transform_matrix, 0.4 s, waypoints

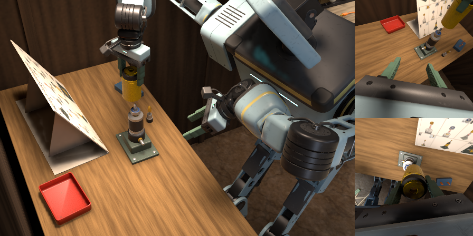R 388 -357 284, 0 -1 -100, 26 -97 1, 59. L 344 -124 227, 45 -55 -70, -78 -63 -1, 68. Base. Camera 956 511 1078, -48 -55 -68, -77 63 4
right matrix: 0.965 0.262 0.004 0.388 0.262 -0.965 -0.006 -0.357 0.003 0.007 -1.000 0.284; gripper: 0.059
left matrix: 0.437 -0.776 0.454 0.344 -0.547 -0.630 -0.551 -0.124 0.714 -0.007 -0.700 0.227; gripper: 0.068
base: 0.000 0.000 0.000

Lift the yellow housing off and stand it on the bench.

right matrix: 0.963 -0.269 0.002 0.377 -0.269 -0.963 -0.004 -0.416 0.003 0.003 -1.000 0.238; gripper: 0.049
left matrix: 0.440 -0.775 0.453 0.343 -0.548 -0.632 -0.548 -0.125 0.711 -0.007 -0.703 0.227
